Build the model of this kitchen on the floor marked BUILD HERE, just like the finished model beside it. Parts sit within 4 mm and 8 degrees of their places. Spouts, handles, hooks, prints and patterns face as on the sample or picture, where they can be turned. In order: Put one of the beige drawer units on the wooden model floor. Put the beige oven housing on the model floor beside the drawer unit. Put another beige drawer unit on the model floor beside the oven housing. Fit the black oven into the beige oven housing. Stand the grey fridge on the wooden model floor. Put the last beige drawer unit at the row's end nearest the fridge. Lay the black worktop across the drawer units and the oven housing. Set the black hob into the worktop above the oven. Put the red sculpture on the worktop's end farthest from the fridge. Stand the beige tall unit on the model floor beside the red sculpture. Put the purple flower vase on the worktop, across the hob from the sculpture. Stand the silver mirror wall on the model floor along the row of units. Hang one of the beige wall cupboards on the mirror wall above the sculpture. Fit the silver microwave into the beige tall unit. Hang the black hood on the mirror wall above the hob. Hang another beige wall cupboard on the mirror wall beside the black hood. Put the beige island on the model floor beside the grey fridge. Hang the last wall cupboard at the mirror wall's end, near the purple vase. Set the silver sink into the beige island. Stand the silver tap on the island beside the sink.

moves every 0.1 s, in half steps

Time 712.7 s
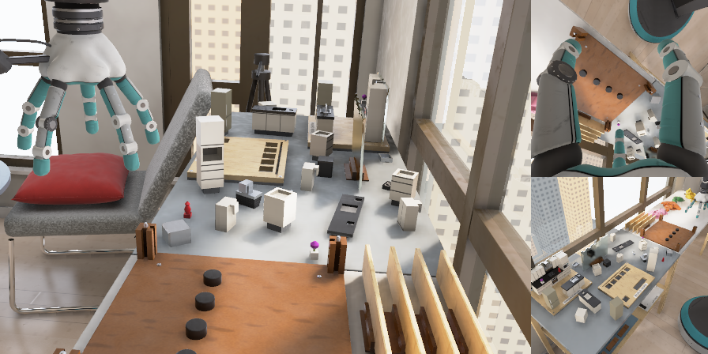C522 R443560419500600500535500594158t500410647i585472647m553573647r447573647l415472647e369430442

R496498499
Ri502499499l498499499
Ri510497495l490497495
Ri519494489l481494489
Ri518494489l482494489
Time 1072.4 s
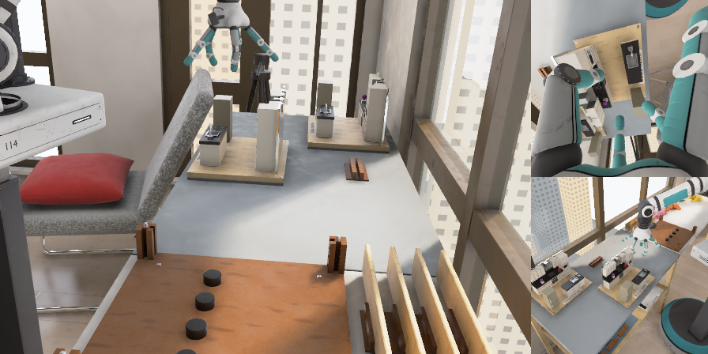C522 R479561592502600501472499596080t500452646i613463629m528539646r472539646l387463629e408467521

R514522512502556500500
R512526511502554500500
R512526511502554500500
R510524509500548500500
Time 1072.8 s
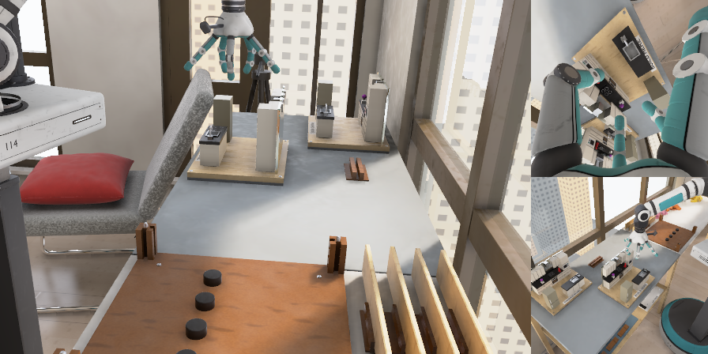C522 R482567595502600502512498599080t500452646i613463629m528539646r472539646l387463629e412471524

R509520506500540500500
R505512505502530500500
R501506502502518500500
R498502500500508498500
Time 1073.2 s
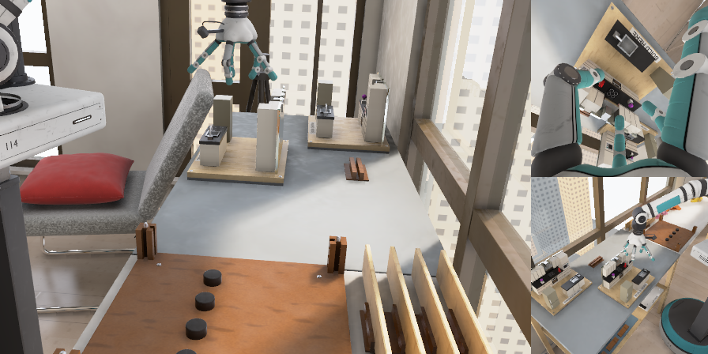C522 R483570596502600502531498595080t500452646i613463629m528539646r472539646l387463629e414473526

hold
hold
R499498498
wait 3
R499500498
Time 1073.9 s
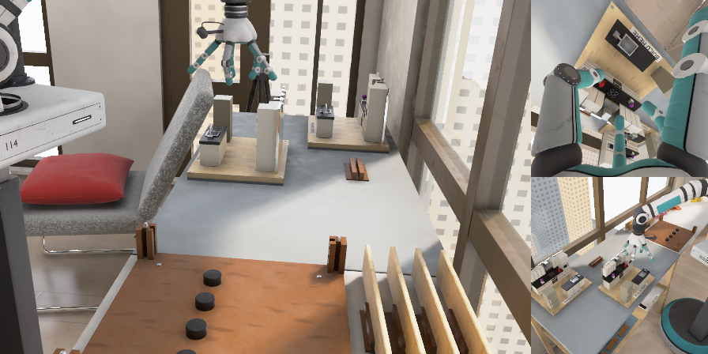C522 R483570596503600501531498595080t500452646i613463629m528539646r472539646l387463629e413473526

hold
hold
hold
hold
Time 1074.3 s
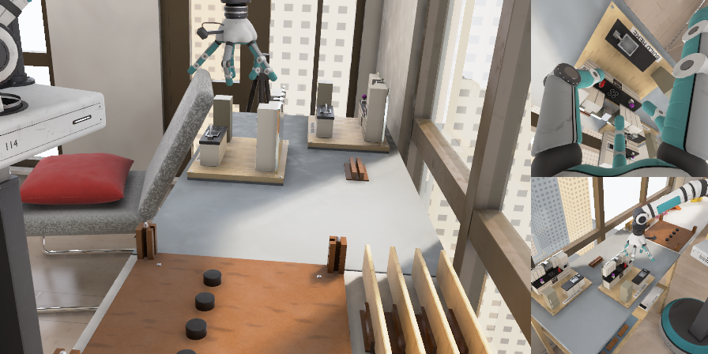C522 R483570596503600501531498595080t500452646i613463629m528539646r472539646l387463629e414473526

hold
hold
hold
hold
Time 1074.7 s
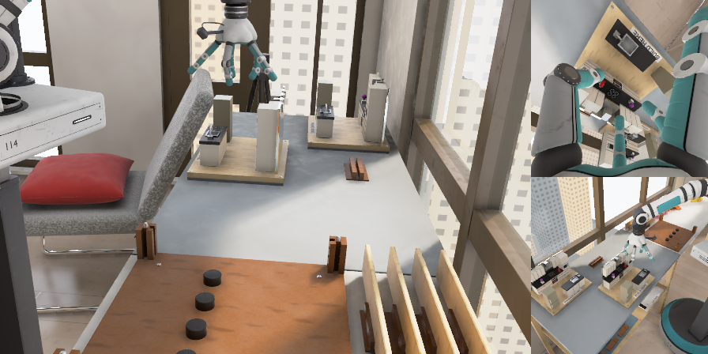C522 R483570596503600501531498595080t500452646i613463629m528539646r472539646l387463629e414473526

done
